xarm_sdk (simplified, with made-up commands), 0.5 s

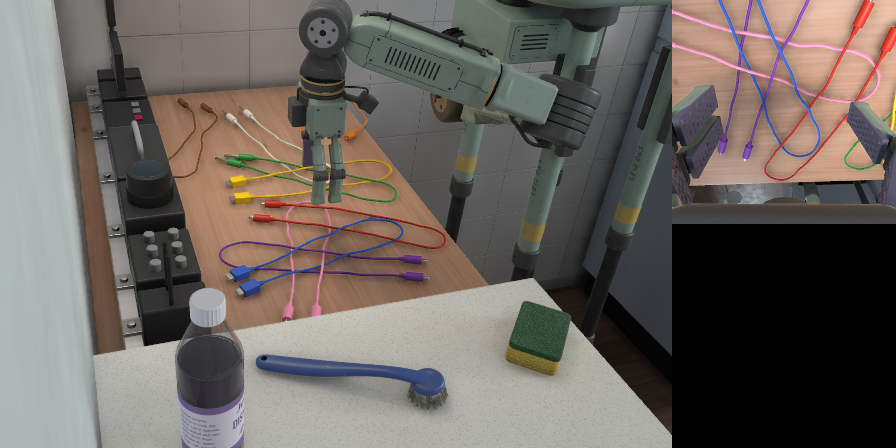R 597 213 136, 0 0 -100, -6 -100 0, 102. Base. Camera 930 1130 714, -31 -77 -56, -94 33 7
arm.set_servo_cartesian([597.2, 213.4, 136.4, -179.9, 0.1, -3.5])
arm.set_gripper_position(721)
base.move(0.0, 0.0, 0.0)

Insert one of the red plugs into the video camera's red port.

arm.set_servo_cartesian([629.0, 151.6, 102.2, -180.3, 0.2, -15.2])
arm.set_gripper_position(276)
